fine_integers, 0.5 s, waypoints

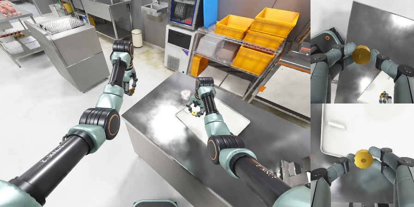R 621 -245 101, 1 -2 -100, -55 -84 1, 22, tips 0 -19 145, 12 18 146, -12 21 146. L 656 131 259, 0 0 -100, 89 -46 0, 22, tips 0 20 145, 12 -18 146, -12 -20 147. Base. Head 0 49. Camera 134 -1 753, 65 0 -76, 0 -100 0
62138,-24533,10099,29955,-8972,251,2180,0,-1927,14518,1152,1839,14623,-1151,2086,14644,65568,13087,25862,-26848,-16296,-82,2207,0,2010,14529,1152,-1798,14624,-1151,-2018,14653,0,0,0,-10,8561

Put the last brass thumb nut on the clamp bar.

63136,-23076,12853,31099,905,470,744,0,-898,14176,1152,1173,14432,-1152,1110,14354,65528,13097,25908,-26969,-16153,-128,750,0,931,14141,1152,-1027,14341,-1151,-1021,14352,-18,-4,3,-16,8562
